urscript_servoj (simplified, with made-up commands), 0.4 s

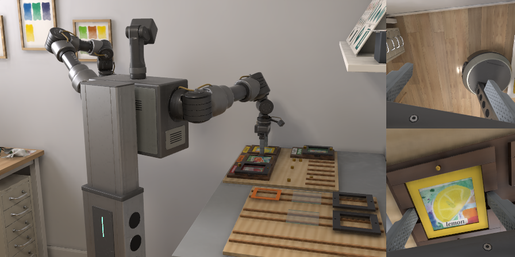R joints 96 9 -122 46 -71 25 21, 677 -226 37, 0 0 -100, -95 -32 0, 107. L joints -10 125 10 116 -71 29 127, 376 515 230, 0 0 -100, 0 -100 0, 110. Torso joints 720. Base. Camera -1243 -1171 650, 79 56 -23, 58 -82 -1
right: servoj([1.6792, 0.1559, -2.1262, 0.8022, -1.2409, 0.4430, 0.3660])
right: rq_move(7)
left: servoj([-0.1812, 2.1825, 0.1693, 2.0268, -1.2362, 0.5107, 2.2249])
left: rq_move(0)
set_torso([0.720])
set_base([0.000, 0.000, 0.0000])

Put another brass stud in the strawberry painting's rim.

right: servoj([1.7469, 0.2112, -2.0915, 0.8795, -1.2942, 0.4371, 0.5573])
left: servoj([-0.1821, 2.1847, 0.1718, 2.0288, -1.2357, 0.5115, 2.2286])
